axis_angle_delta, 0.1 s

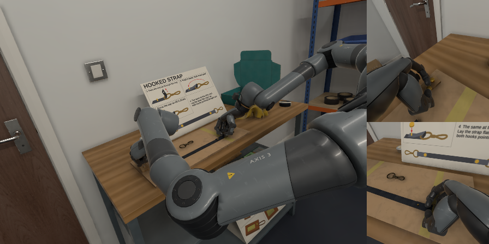R 567 -80 18, -11 57 -81, 95 -17 -25, 0, tips 17 35 108, 25 57 109, 6 43 73, -13 41 65. L 707 244 33, 31 -26 -92, -59 -81 3, 0, tips 17 -32 108, 25 -55 109, 6 -44 67, -13 -41 60. Base. Camera 94 592 456, 67 -63 -39, -72 -68 -14

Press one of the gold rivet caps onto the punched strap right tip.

right position: 0.0 0.0 0.0; gripper: 0.0; thumb: 0.0 0.0 0.0; index: 0.0 0.0 0.0; middle: 0.0 0.0 -0.1; ring: 0.0 0.0 -0.1
left position: -1.2 -2.7 0.8; rotation: 0.09 -0.60 -0.79 8.8; gripper: 0.0; thumb: 0.1 -0.3 -0.1; index: 0.0 0.3 -0.2; middle: 0.0 0.0 0.0; ring: 0.0 0.0 0.1
base: 0.0 0.0 0.0
